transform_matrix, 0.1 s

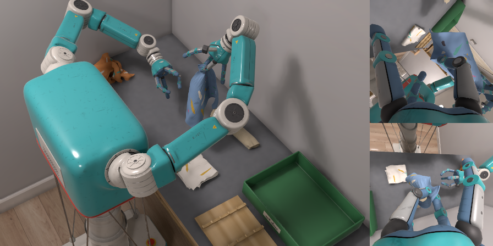R 445 -9 409, -45 35 -82, 70 71 -9, 0, tips 0 -3 124, 76 0 122, 0 5 127, -85 0 118. L 423 141 198, 1 -93 -36, 100 0 0, 36, tips 0 24 123, 95 0 110, 0 -24 123, -96 0 108. Base. Camera -270 -937 1484, 37 53 -76, 83 -55 2
right matrix: -0.551 0.703 -0.449 0.445 0.619 0.705 0.346 -0.009 0.560 -0.087 -0.824 0.409; gripper: 0.000; thumb: 0.000 -0.003 0.124; index: 0.076 0.000 0.122; middle: 0.000 0.005 0.127; ring: -0.085 0.000 0.118
left matrix: 0.000 1.000 0.005 0.423 0.359 0.005 -0.933 0.141 -0.933 0.001 -0.359 0.198; gripper: 0.036; thumb: 0.000 0.024 0.123; index: 0.095 0.000 0.110; middle: 0.000 -0.024 0.123; ring: -0.096 0.000 0.108
base: 0.000 0.000 0.000

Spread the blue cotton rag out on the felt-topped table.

right matrix: -0.552 0.703 -0.449 0.445 0.618 0.706 0.346 -0.009 0.560 -0.087 -0.824 0.410; thumb: 0.000 0.016 0.111; middle: 0.000 -0.029 0.105; ring: -0.085 0.000 0.117
left thumb: 0.000 0.025 0.123; index: 0.097 0.000 0.108; middle: 0.000 -0.025 0.123; ring: -0.097 0.000 0.109
